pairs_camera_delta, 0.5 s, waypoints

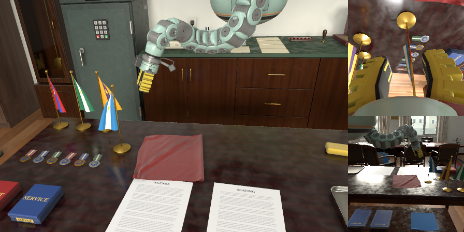R -119 -114 1044, -33 88 33, 25 42 -87, 41. Camera 631, -5 -89 -45

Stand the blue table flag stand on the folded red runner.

position x=-86 y=+14 z=-15 rotation rx=-2.2 ry=-2.8 rz=+6.4 grip=-1
